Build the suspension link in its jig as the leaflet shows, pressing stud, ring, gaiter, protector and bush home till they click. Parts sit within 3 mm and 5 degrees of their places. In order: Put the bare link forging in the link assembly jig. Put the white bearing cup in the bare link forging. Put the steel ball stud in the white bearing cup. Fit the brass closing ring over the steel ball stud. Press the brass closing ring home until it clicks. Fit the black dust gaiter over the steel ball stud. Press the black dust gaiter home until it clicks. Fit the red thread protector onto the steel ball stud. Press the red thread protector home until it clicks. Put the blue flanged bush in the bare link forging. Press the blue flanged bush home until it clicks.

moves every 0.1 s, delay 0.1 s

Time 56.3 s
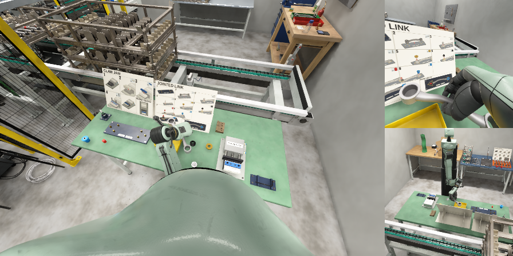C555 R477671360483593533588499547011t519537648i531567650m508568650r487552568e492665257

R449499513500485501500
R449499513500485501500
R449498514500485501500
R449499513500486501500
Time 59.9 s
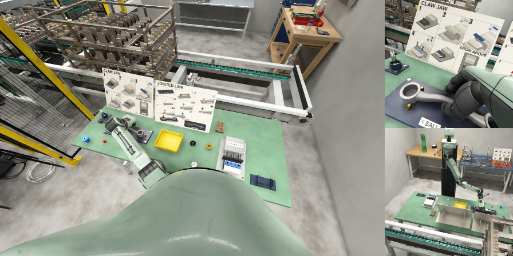C555 R382694385465593508531503595012t520537648i531567650m508568649r487552568e455645288

R501502499
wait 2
R500500500
hold
Rt503513496i498493497m500496498
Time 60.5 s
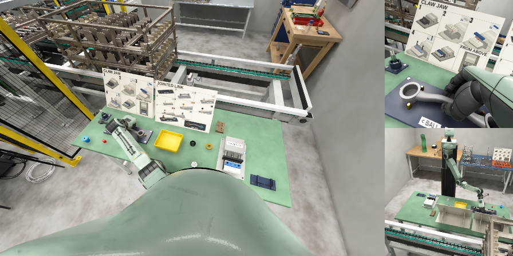C555 R381695385465593508531503595011t520537648i531567650m508568649r487552568e455645288

Rt501504499i499498499m500498499
Rt500499500i500501500m500501500
hold
Rt500499500i500501500m500501500
Rm500501500
Rt501497500i500503500m500503500
Rt501494500i500508500m500509500r500499503
Rt500496500i500509500m500510500r500499506
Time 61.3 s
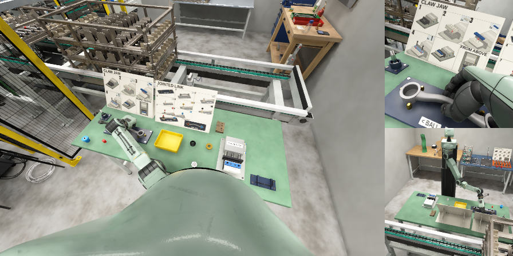C555 R381695385465593508531503595019t520533649i531571650m508571649r487552568e455645288

Rt500499500r500499506
Ri500503500m500505501r500499506
R500494500t500498500i500505500m500507501r500498505
R500487500t500498500i500504500r500498505
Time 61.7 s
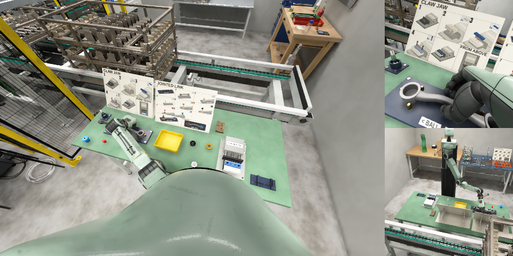C555 R382695385465593508531503595030t520531649i531579650m508581650r487550575e455645288

R501478500t500499500m500502500
R501471499m500498500
R502470499
R503473499
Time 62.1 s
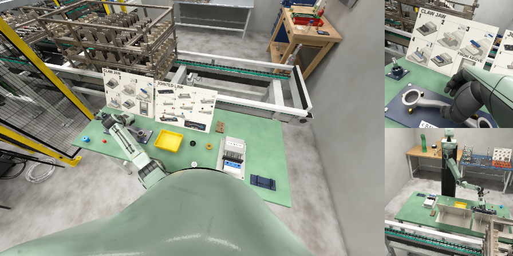C555 R382684385465593508531503595035t520529649i531582650m508584650r487548579e455644288

R504478499
R503484499
R501492500
hold
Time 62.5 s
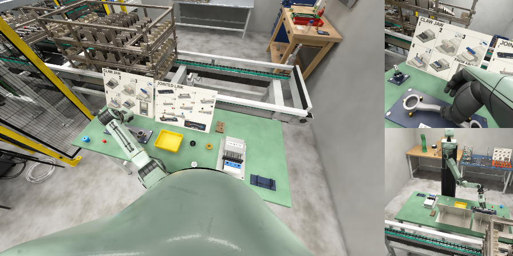C555 R383676384465593508531503595034t520529649i531582650m508583650r487548579e455644288

hold
hold
Rt500496501i499507502m499495497
Rt499483503i496520503m498480484
Rt500470502i494532501m499472464
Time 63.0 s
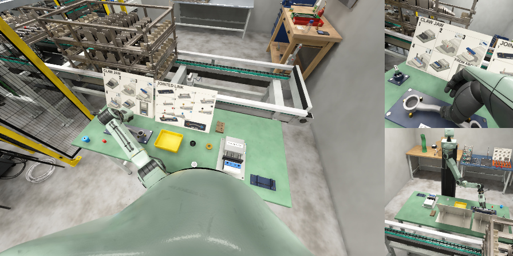C555 R383676384465593508531503595037t519527649i530587651m508579648r487548579e455644289

Rt500466498i491532497m500476453
Rt501475496i493522495m501492463
Ri495510497m501498482
Rm501499493
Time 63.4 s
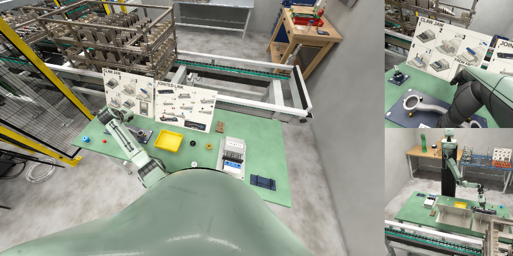C555 R383676384465593508531503595079t520490648i521623649m507553597r487548579e455644289

Rm500499494
hold
Rm500501497 B494500496
B482500489
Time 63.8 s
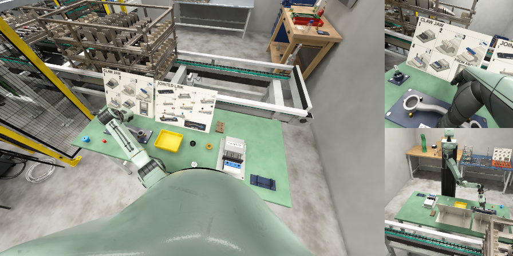C555 R383676384465593508531504595081t520487648i520623649m507552590r487548579e455644289

R501498498 B470500483
B461501478
B453501472
R501500500 B448501470
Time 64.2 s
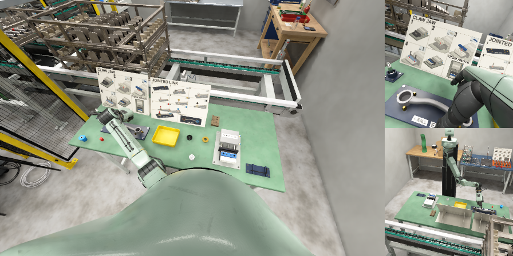C555 R383675384465593508531504595081t520487648i520623649m508553589r487548579e454644291

B446501468
B448501468
B452501470
B459501475
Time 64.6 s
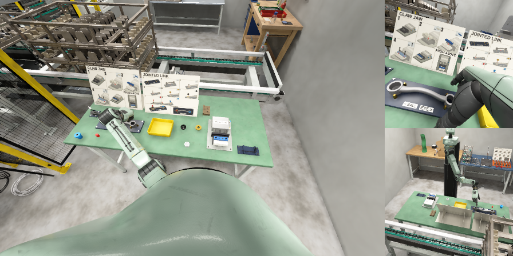C555 R384676385465593508531503595081t520487648i520623649m508553589r487548579e455644291

B469501481
R499501501 B480500488
hold
hold
